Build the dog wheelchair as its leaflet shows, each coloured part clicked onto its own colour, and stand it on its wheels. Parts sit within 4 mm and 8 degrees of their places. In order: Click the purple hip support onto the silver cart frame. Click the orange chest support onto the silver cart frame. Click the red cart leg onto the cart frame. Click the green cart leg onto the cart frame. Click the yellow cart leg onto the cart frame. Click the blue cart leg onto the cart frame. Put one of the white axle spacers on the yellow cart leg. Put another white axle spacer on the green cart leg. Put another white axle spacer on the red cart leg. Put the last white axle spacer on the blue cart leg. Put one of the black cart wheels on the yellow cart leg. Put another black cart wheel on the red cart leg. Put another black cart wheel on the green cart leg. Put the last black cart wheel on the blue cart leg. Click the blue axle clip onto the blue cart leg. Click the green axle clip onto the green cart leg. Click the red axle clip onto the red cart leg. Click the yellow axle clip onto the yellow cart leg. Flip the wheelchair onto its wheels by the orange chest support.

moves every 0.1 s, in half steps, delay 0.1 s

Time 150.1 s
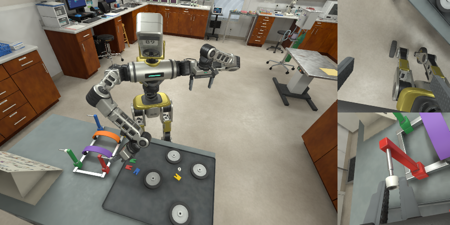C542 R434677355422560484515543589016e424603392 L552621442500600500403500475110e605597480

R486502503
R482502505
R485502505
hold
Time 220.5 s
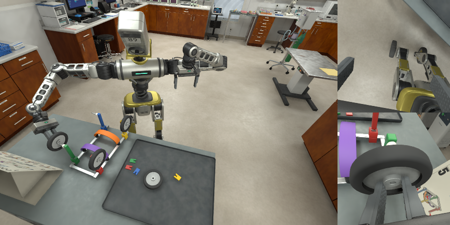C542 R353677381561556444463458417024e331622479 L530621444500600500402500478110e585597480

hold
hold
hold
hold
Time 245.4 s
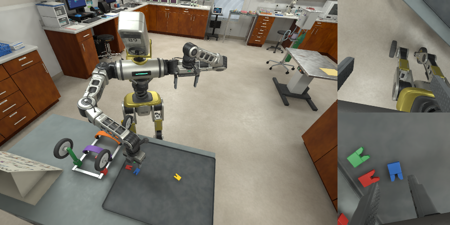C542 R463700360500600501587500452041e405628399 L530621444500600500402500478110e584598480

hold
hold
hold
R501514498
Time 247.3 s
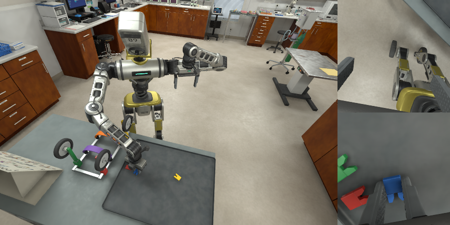C542 R463714360500600499588500452023e409635400 L530621444500600500402500478110e584598480

R500472500
R500438500
R498410503
R496388507503502499500e470434490
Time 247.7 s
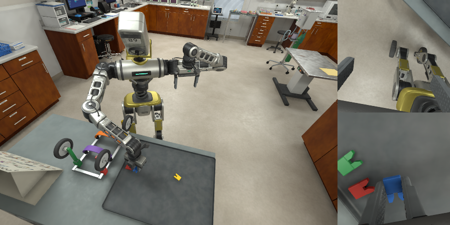C542 R463702360500600499588500452023e405628399 L530621444500600500402500478110e584598480

R490378515505506496500
R479380536510510495500
R466390557515514491500
R453408577521520485500
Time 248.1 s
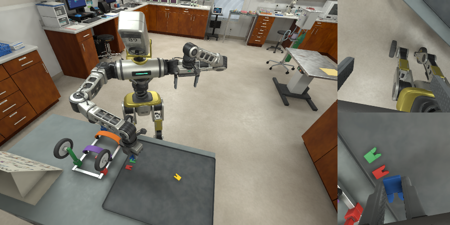C542 R459676367504600505584499446023e393615399 L530621444500600500402500478110e584598480

R445426593526526481500
R442442605531532477500
R438452610532534473500
R437460612532536468500
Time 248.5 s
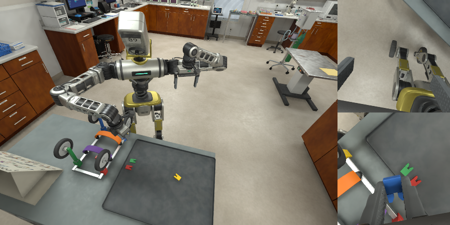C542 R447662389524595521570498429023e368614408 L530621444500600500402500478110e584598480

R437464609533538464500
R436466604530540460500
R433468597527540458500
R430470586524540456500
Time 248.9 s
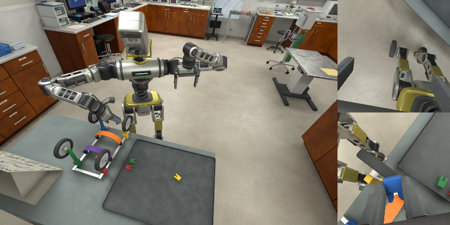C542 R432655411557577528546498411023e341616435 L530621444500600500402500478110e584598480

R431472574519540455500
R427474562517538456500e460472698
R421476552513538454500e490480696
R414478545509540453500e517492687
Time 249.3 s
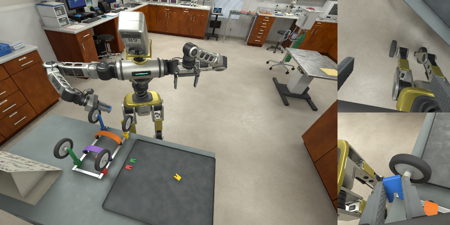C542 R416649425585550514517499401023e331612478 L530621444500600500402500478110e584598480

R400486540504540450500
R388496537501540451500
R383516534497538453500e544524602
R391538529495534459500e528526556
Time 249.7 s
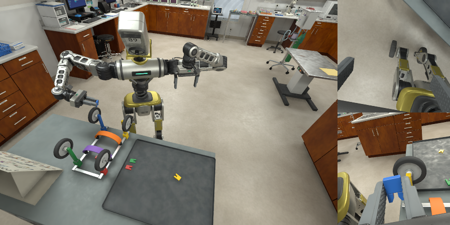C542 R393648434598515486486499401023e340613509 L530621444500600500402500478110e585597480

R418566521495524471500e498504496
R447584511496514483500e481506466 Le498500499
R473574504500506493500
R490548501
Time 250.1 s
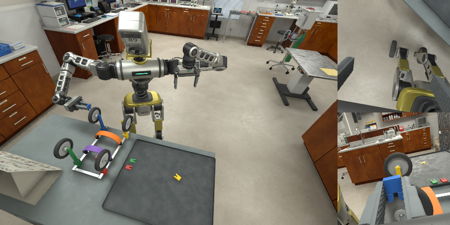C542 R380662437596499473473499404023e339617506 L530621444500600500402500478110e584598480

R499524502
hold
hold
R501500498
R506504499
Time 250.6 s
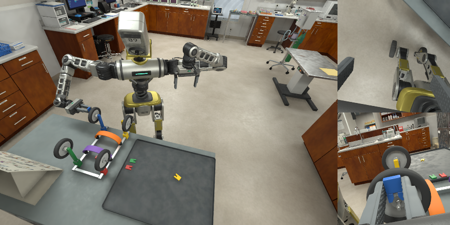C542 R380665437596500473473499404023e338618505 L530621444500600500402500478110e584598480

R511508498
R509512497500502500500
R507514497
R506514499
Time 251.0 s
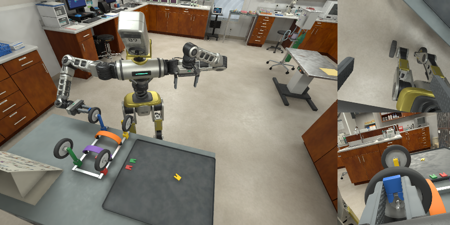C542 R382667436596500472472500404023e338619504 L530621444500600500402500478110e584598480

R506510499
R503508499
R503506499
R500508500
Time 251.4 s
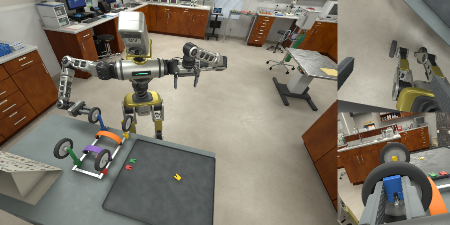C542 R383670436596500472472500404023e338620503 L530621444500600500402500478110e584598480

R500508500
R500510500
R500508500
R500506500
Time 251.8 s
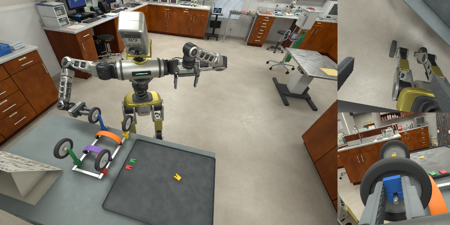C542 R383672436596500472472500404023e337621502 L530621444500600500402500478110e584598480

hold
hold
hold
R498506499
R498512499e502512501
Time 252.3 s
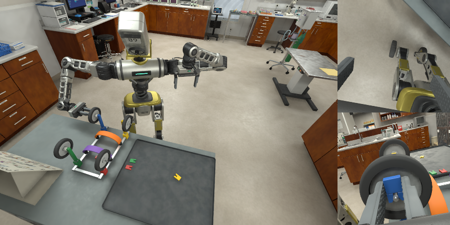C542 R383672436596500472472500404023e337621502 L530621444500600500402500478110e584598480

R500514500
R500516500
R498516499
hold
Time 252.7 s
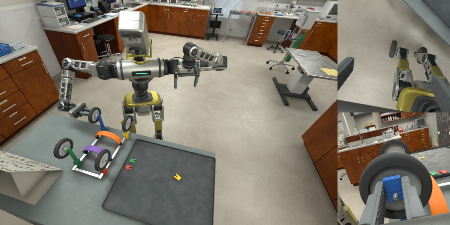C542 R383673436596498472472499404023e337623502 L530621445500600500402500478110e585597480

R499510497
R499504497
R498498499
R498492499
